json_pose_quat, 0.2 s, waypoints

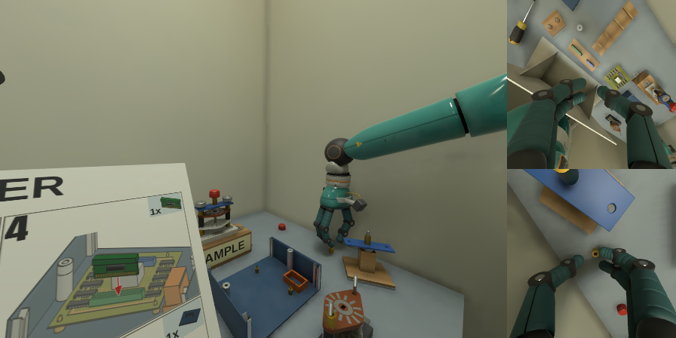R 551 -366 41, 1 1 -100, -1 100 1, 21, tips 0 -20 146, 12 19 146, -12 18 147. L 418 212 317, -1 0 -100, 86 -51 -1, 16, tips 0 17 146, 12 -16 147, -12 -16 146. Base. Camera 196 -27 278, 95 -29 -11, -29 -96 0
{"right": {"position": [0.551, -0.366, 0.041], "rotation": [0.003, -0.003, 1.000, 0.003], "gripper": 0.021, "thumb": [0.000, -0.020, 0.146], "index": [0.012, 0.019, 0.146], "middle": [-0.012, 0.018, 0.147]}, "left": {"position": [0.418, 0.212, 0.317], "rotation": [0.003, -0.870, -0.493, 0.001], "gripper": 0.016, "thumb": [0.000, 0.017, 0.146], "index": [0.012, -0.016, 0.147], "middle": [-0.012, -0.016, 0.146]}, "base": [0.000, 0.000, 0.000]}

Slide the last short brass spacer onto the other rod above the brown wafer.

{"right": {"position": [0.550, -0.364, 0.036]}}
